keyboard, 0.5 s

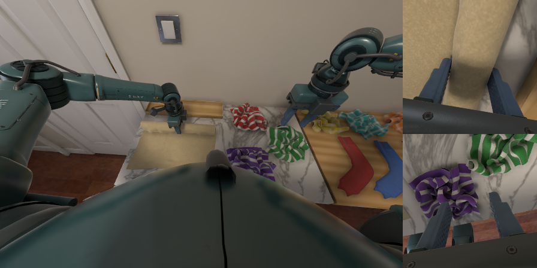R 293 324 278, 0 100 -1, 99 0 -10, 49. L -104 506 403, 2 99 10, 8 -11 99, 47. Base. Head 6 54. Camera 1376, 0 81 58, 100 0 0

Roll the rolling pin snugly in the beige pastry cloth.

L> a1 f1 s9 i17 l2 x5
